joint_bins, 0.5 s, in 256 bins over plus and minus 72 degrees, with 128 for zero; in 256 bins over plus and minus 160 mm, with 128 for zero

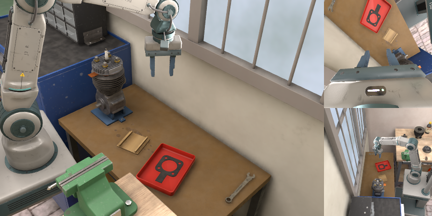R joints 9 12 -4 98 2 70 104, 507 -92 346, 0 2 -100, -89 46 1, 50. Torso joints 501. Base. Camera -38 -881 943, 45 65 -61, 83 -56 2

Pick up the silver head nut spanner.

146 146 125 103 131 136 123 115 128 128 128 128
